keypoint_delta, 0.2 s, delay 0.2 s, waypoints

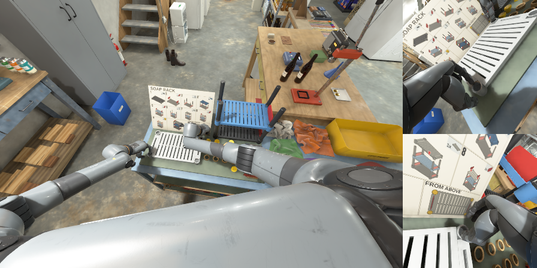R 4 785 466, 0 100 -1, 68 1 73, 34, tips 17 21 123, 26 72 125, 6 72 124, -13 40 67. L -340 784 336, 0 100 0, -48 0 -88, 19, tips 16 -22 123, 26 -71 125, 6 -44 75, -13 -40 66. Base. Head -10 59. Camera 856, 0 86 52, 100 0 0

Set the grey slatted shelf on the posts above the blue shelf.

R500500500496499497502499504t499500500i500500500m500500500r500500499 L500500500498501495502501503t500500500i500499500m500500500r500500500 B500500500 E501500
